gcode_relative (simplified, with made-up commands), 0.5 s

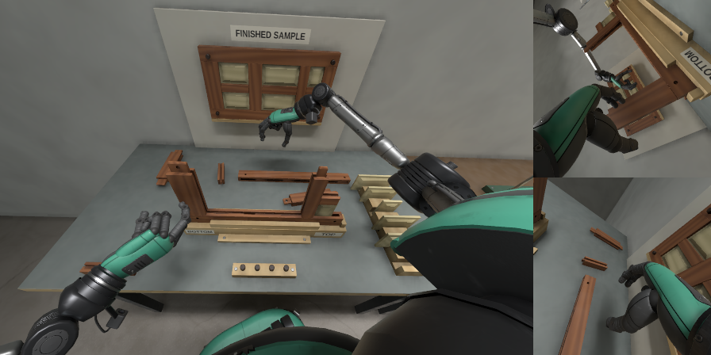R 606 -294 951, 13 12 -99, 61 77 17, 66, tips 15 6 125, 23 87 125, 6 87 125, -10 40 66, -22 39 60. L 418 82 959, 98 -20 -4, 20 98 -5, 71, tips 15 -6 126, 24 -92 126, 4 -92 125, -10 -40 66, -21 -39 60. Base. Head -24 41. Camera 118 -34 1325, 62 -31 -72, -40 -91 4

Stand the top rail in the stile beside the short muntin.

T1 G91 G1 X-29.0 Y-9.6 Z-21.9 A-2.2 B-0.3 C20.0 S66.3
T2 G91 G1 X29.2 Y47.2 Z24.2 A-5.6 B8.7 C16.4 S78.6
T2 M100 (thumb) -0.1 1.4 -0.6
T2 M100 (middle) 1.0 -0.3 0.1
